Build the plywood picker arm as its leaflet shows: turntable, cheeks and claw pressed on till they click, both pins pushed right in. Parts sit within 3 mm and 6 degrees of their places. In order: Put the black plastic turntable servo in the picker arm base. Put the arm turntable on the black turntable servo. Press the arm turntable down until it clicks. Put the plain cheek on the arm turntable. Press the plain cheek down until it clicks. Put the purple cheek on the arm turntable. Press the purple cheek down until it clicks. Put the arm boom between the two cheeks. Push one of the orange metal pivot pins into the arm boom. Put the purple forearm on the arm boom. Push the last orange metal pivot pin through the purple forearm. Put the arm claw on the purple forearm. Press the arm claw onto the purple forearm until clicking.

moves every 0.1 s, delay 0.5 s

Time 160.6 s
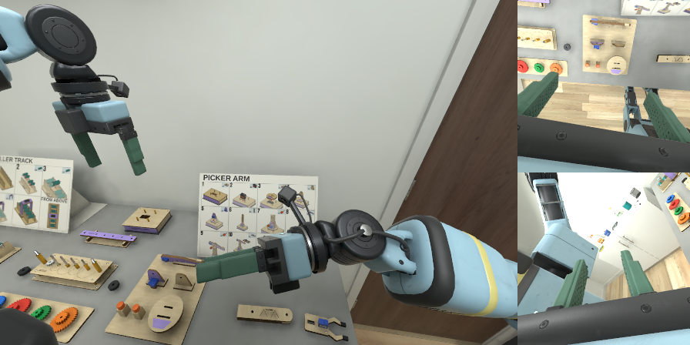C529 R483563291400504494500587549044e609569268 L429545334500600500596500471110e382500272 E516529

R520532534466528493500e490454506
R523534527467527493500e488457504
R527538519468527492500e484458504
R531539513468527491500e480456503
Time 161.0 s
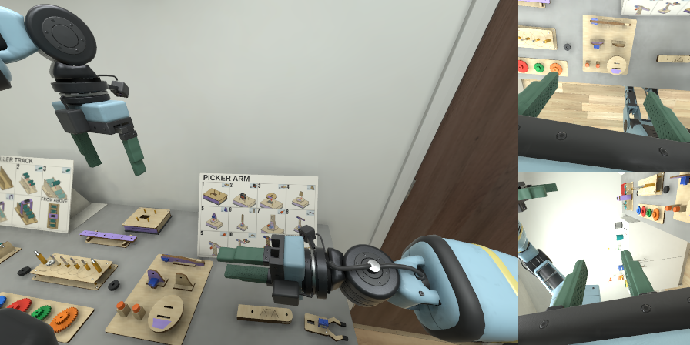C529 R487574303404514525513599498044e613554267 L429545334500600501596500471110e382500272 E516529

R533542503468527490500
R535540496469526489500
R538539487469525488500
R537534481471524487500
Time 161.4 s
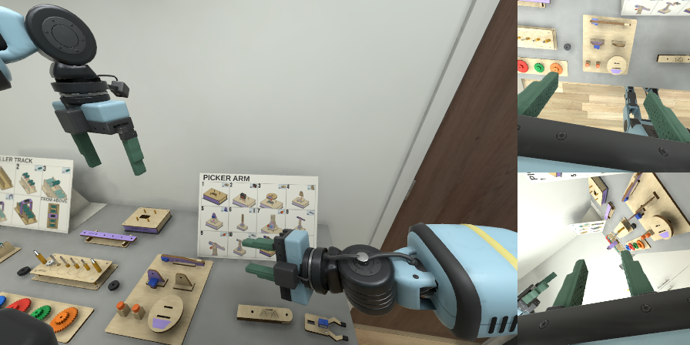C529 R499591316426545549507579439044e608536269 L429545334500600500596500471110e382500272 E516529

R529524481478519489500
R521515484485513491500
R517512485488509492500e459473496
R517511485488509493500e455475495 Le501497499
